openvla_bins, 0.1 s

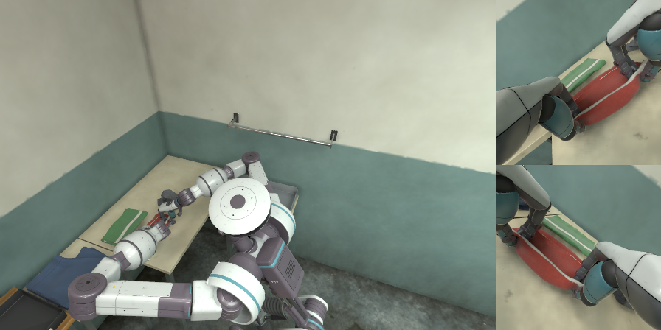R -490 335 1671, -14 77 62, -97 -25 8, 9, tips 21 41 153, 29 69 155, 6 71 154. L -551 434 1535, -14 76 63, 87 40 -29, 5, tips 21 -43 153, 25 -69 154, 6 -67 154. Base. Camera 2093, 1 -80 -59

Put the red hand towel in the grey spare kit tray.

128 126 127 128 128 128 0 128 129 128 128 128 128 128 128 128 128 126 127 128 128 128 1 128 128 128 128 128 128 128 128 128 128 128 128
